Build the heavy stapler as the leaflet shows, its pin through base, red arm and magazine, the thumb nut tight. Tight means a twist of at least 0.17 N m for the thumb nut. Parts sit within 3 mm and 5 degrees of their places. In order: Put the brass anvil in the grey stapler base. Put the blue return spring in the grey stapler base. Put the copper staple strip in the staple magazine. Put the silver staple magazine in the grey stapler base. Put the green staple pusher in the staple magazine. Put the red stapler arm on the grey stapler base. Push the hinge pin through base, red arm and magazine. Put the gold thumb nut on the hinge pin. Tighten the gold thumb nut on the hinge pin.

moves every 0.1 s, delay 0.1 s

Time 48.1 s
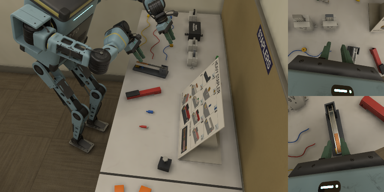C546 R500753564554582479463500407026e450705502 L544733580545587479459499409033e506703666

R500499500
hold
hold
B501500503
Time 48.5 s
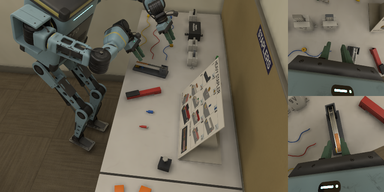C546 R500752564554582479463500407026e450705502 L544733580545587479459499409033e506703666

B505500512
B511500524
L501501500 B517500536
L501501500500501500500 B522500548
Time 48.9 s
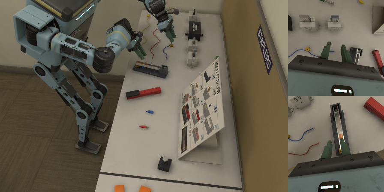C546 R504751569555582481468500405026e455705503 L546733587547587481463500407033e505703669

L501501500 B527500557
B530501565
B532501570
B533501574
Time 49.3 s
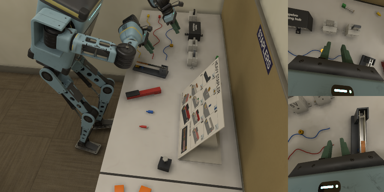C546 R517752585557582491485500401026e479705511 L556733610549586490480500402033e500703683

B534501575
B534501575
B533501571
B530501566
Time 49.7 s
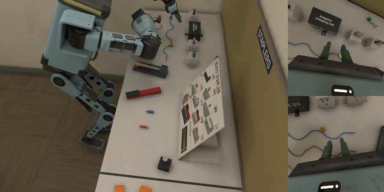C546 R529752609557582505508500400026e508705528 L561733642550587501503499400033e490703700

B526501558
B522501549
B517500538
B512500527
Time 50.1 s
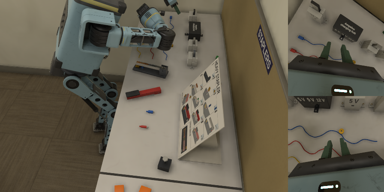C546 R534752628556582514525500403026e529705546 L559734666549587509520499402033e479703713

B506500514
hold
hold
hold
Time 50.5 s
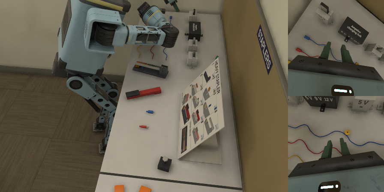C546 R534752632555582516528500404026e534705552 L558734672549587511523499403033e475703716

hold
hold
hold
hold
R504496499498498501500
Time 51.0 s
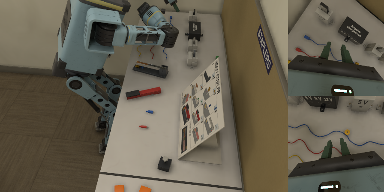C546 R534752632555582516528500404026e534705552 L558733671549587511523500403033e476703715

R510490498496495502500
R517484496494491504500
R523479494492489505500
R527474490491487505500
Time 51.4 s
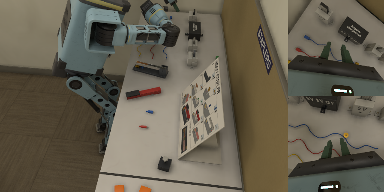C546 R538748631552584516536496407026e535701550 L558733671549587511523499403033e476703715

R529472486491485506500
R531473481492485506500
R532473476493485506500
R532475472495485506500
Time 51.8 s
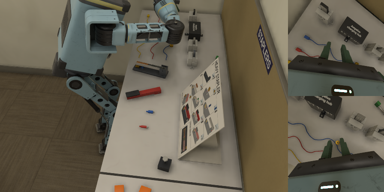C546 R551736625541590514555488417026e540691541 L558733671549587511523499403033e476703715

R533477469497486505503
R534481467499487504500
R533486466501487503500
R534491465504488502500
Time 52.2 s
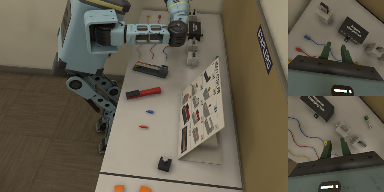C546 R565726612531594517572489431029e542685527 L558733671549587511523499403033e475703715

R535497465505489501500
R537504466507490500500
R537511470510491499500
R537519474512493498500
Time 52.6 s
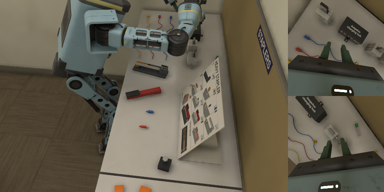C546 R581725596525593529583495444029e540687510 L558733671549587511523499403033e475703715

R537525479513494496500
R536531486513494495500
R534534491513495494500
R532539496514497493500
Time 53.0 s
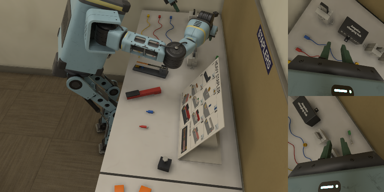C546 R597735587525584548588501453029e536697500 L558733671549587511523500403033e476703715

R531540501514497493500
R528540505513498493500
R525536507511499493500
R518528506508499495500
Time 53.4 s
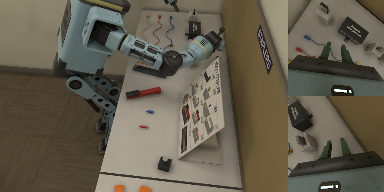C546 R610752586530570565590501457029e533710503 L558733671549587511523500403033e476703715

R511519505506499496500
R505510503
hold
hold
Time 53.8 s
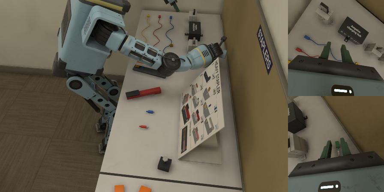C546 R616761588533562571591500458029e532717510 L558733671549587511523500403033e476703715

hold
hold
R501506503
R502513505
R501516506500499501500
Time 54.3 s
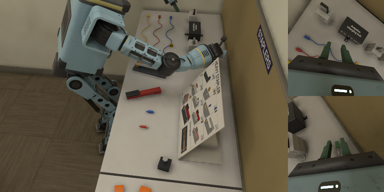C546 R616762588533562571591499458029e532717510 L558733671549587511523500403033e476703715

R502514505
R501508503
hold
R500500500
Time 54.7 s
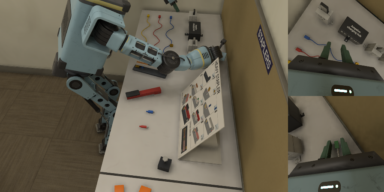C546 R617768590532562571591500459029e532719516 L558734671549587511523500403033e476703715

R500500500500500500478
hold
hold
hold
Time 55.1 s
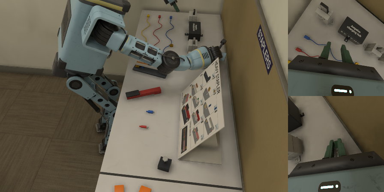C546 R617768590532562571591500459012e532719516 L558733671549587511523500403033e476703715

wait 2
R500499500
R500491500
R499482501
R496472504
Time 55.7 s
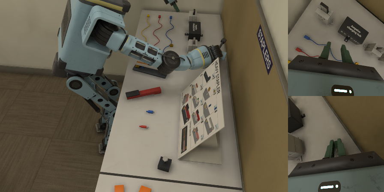C546 R617765590532562571591500459011e532718515 L558733671549587511523500403033e476703715

R491466508
R482462516
R474462523
R470464527
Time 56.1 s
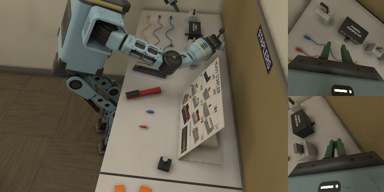C546 R611750596533562571591500458011e534713508 L558733671549587511523500403033e476703715

R468466528
R468468529500500500500
R468468529e506484503
R469469528
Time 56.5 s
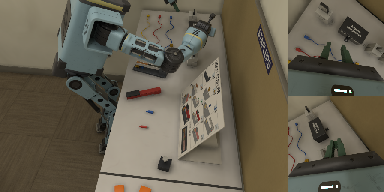C546 R597735608533562571591499458011e535708506 L558733671549587511523500403033e476703715

R471470526
R478478520
R486485513
R493492506
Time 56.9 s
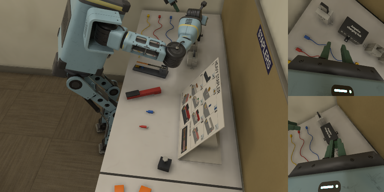C546 R586724618533562571591500458011e538702509 L558733671549587511523500403033e475703715

hold
hold
hold
R500496500 L500496500
R500486500500500499500e496498504 L500487500500500499500e499498496
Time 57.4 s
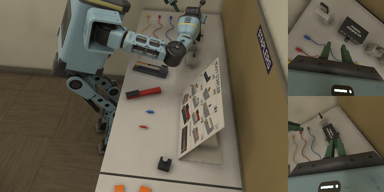C546 R585723619533562571591500458011e538701510 L558733671549587511523500403033e476703715

R500476500500500498500e492493507 L500476500e497494492
R500470500e490485507 L501471501500500499500e497486491
R500474500e490483507 L500474500e496483491
R500478500e489482506 L500478500e495483491
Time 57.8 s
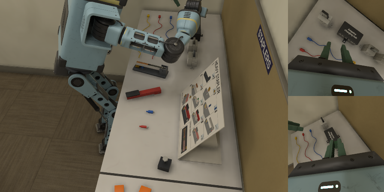C546 R585711619534561571591498458011e535697512 L559722672550586511523499403033e475700713

R500487500e487483506 L500487500e493484491
R500501500500500501500e488492505 L499500500500500501500e493491492
R500508500500500502500e494501503 L499506500500500502500e497500495
hold
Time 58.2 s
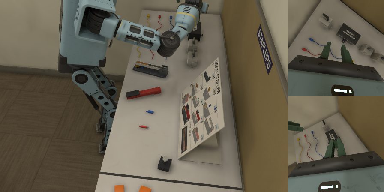C546 R585707619533562571591499458011e530691515 L558718671549586511523499403033e472693709

hold
L500496500
R500498500
B499499500
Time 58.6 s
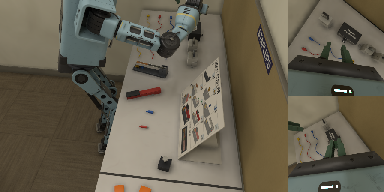C546 R585708619533562571591500458011e530692515 L558719671549587511523500403033e472694709

B498496500
B497491500
B496486500
B494481500
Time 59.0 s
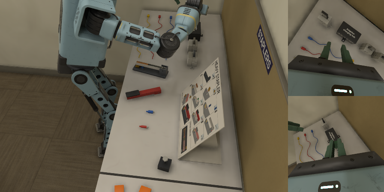C546 R585708617533562571591500458011e530692513 L558719669549587511523499403033e472694707

B492478500
B491475500
B490471500
B490468500
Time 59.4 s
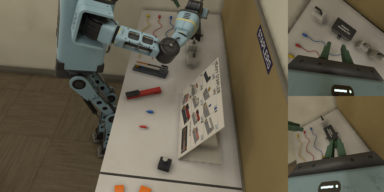C546 R584708606533562571591500458011e529692503 L557719658549587511523500403033e471694697

B489466500
B488465500
B488464500
B487463500
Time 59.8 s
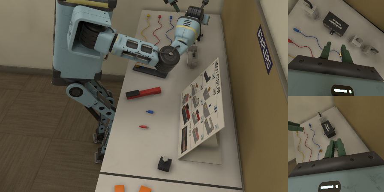C546 R582708590533562571591500458011e527692488 L555719642549587511523500403033e469694682

B487463500
B488463500
B488464500
B489466500
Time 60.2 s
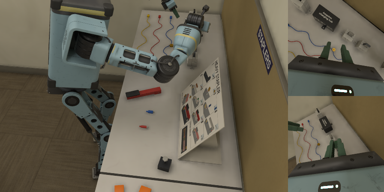C546 R580708573533562571591500458011e525692471 L553719625549587511523500403033e467694665

B489469500
B490472500
B491474500
B493477501
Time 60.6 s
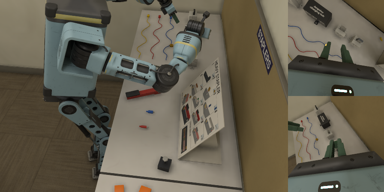C546 R578708559533562571591500458011e523692456 L551719611549587511523500403033e465694650

B494482500
B496487500
B497491500
B498495500
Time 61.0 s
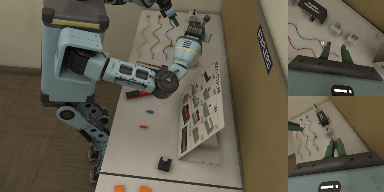C546 R578708551533562571591500459011e522692447 L550719603549587511523500403033e464694641

hold
hold
hold
L497503494500497500500
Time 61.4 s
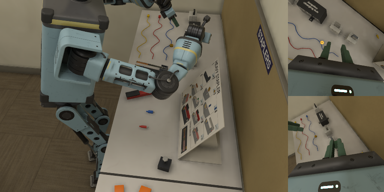C546 R577708550533562571591500458011e522692446 L550719603549587511523500403033e464694640

L492506485500493500500
L485510474500488500500
L481513466500485500500e513508485
L478514460500484500500e518499484
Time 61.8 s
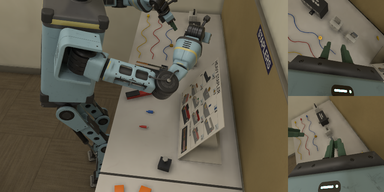C546 R577708550533562571591500458011e522692446 L546722594547587517536499407033e466697637

R499500500 L476513456500485500500e522492484
R495503501500497500500 L475514455500488500500e525489481
R490507502500493499500 L475514455500489501503e526488478
R482510504500489498500 L475512455500491501500e527487474
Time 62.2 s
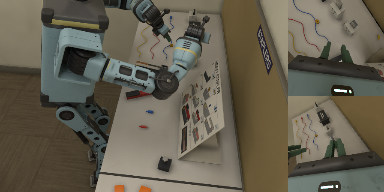C546 R576709551531562572592500461011e522692446 L535728576543586527554500416034e475695629

R475513505500485497500 L475513454500493500507e528486470
R470516505500482497500 L475514453500494500500e527486467
R468515505500482498500 L475512453499496500500e526484463
R467515506501482498500 L475513453e524483459
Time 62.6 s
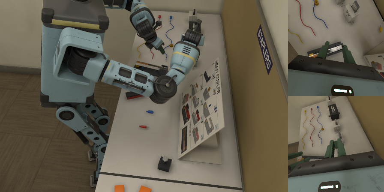C546 R565715553516561578599495484011e520696444 L524734556540586532562500422043e487689616

R465517507501481498500 L475515453e522483456
R465515507501481497500 L476515453500502501500e519482452
R465515506501482497500 L477517454500504501500e516481450
R465516505501482497500 L477519455499507501500e511484450
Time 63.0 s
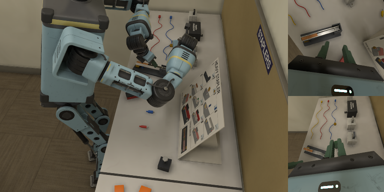C546 R549722556496560580599492512011e518701444 L513740535540586531561500421043e497681597

R466516505501481498500 L478521456499510500500e505496454
R467515505502481498500 L481524460500514500500e500508462
R467516505502482498500 L484527467500516501500e498515472
R468516505502482498500 L489525476499517500500e496518486
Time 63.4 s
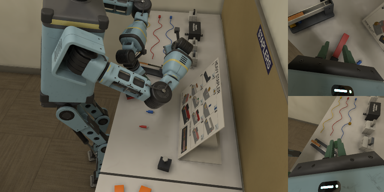C546 R534729558476558577591487538011e516705446 L504751517545586524547501412043e499679576

R470516504502482498500 L493522485499517500500e497514496
R472516504502482498500 L497517492499513500500
R474518503502482498500 L499511496500509500500
R476516502502482498500 L500504498
